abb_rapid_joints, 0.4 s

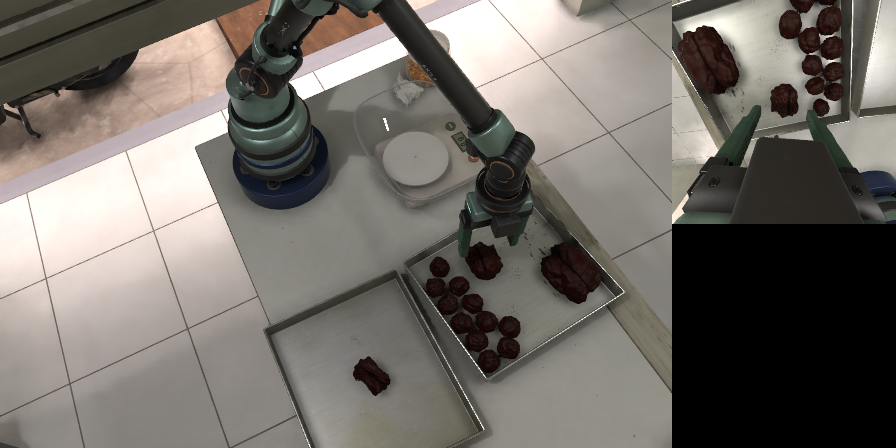R joints 12 28 109 44 46, 395 -83 76, -1 0 -100, -85 -53 1, 67. Camera 413 -535 929, -26 42 -87, 93 34 -11
MoveAbsJ [11.9,27.8,109.0,43.8,46.1], vmax, fine, tool0;
g_MoveTo 67.2;

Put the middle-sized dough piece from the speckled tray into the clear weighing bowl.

MoveAbsJ [12.0,35.2,108.8,36.5,46.0], vmax, fine, tool0;
